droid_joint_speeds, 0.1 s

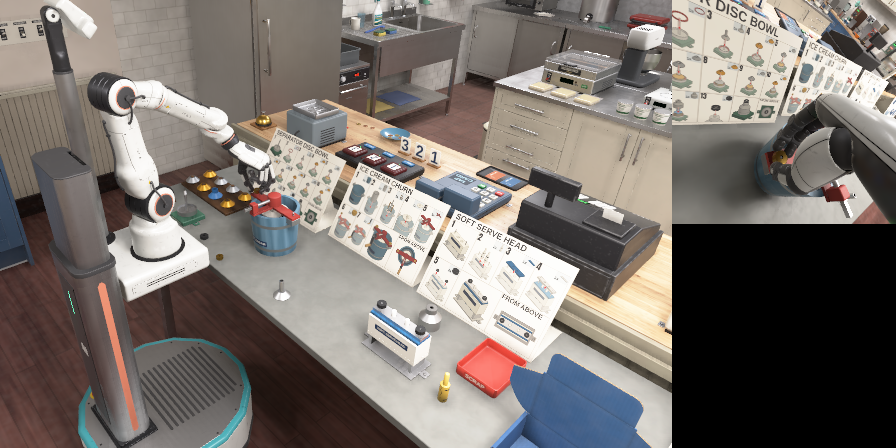R joints -15 -17 140 -59 51 73, 465 10 196, 0 0 -100, 76 -65 0, 16, tips 22 48 176, 33 85 178, 9 86 177, -14 57 90, -30 56 81. Torso joints 510. Base. Camera -546 -1427 1133, 60 60 -53, 73 -69 4

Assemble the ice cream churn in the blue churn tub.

[-0.19, 0.22, -0.19, -0.20, 0.61, 0.55, 0.99, 0.000, 0.000, 0.000, 0.000, 0.000, 0.000, 0.000, 0.000, 0.000, 0.001, -0.001, -0.012, 0.000, 0.000, 0.000, 0.000, 0.000, 0.000, 0.00]
